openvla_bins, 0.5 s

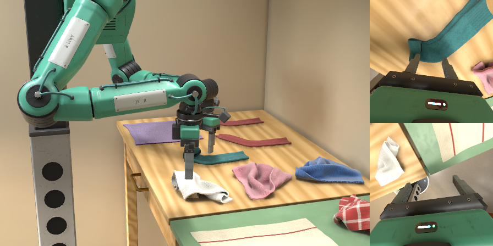R 10 114 1438, -2 95 30, 1 30 -95, 110. L 63 85 1912, -3 95 31, 77 22 -60, 59. Base. Camera 846, 0 -95 -30

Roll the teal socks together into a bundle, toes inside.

128 128 128 128 128 128 255 128 116 125 124 129 124 138 128 128 128
